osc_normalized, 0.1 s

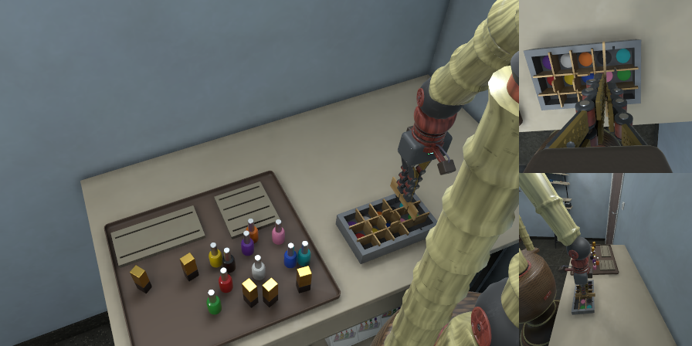R 455 22 132, 0 2 -100, 32 -95 -2, 2. Base. Camera -233 344 1011, 65 2 -76, -1 -100 -3

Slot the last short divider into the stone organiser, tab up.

[-0.005, -0.026, -0.040, 0.000, 0.000, 0.000, 1.00, 0.000, 0.000, 0.000]
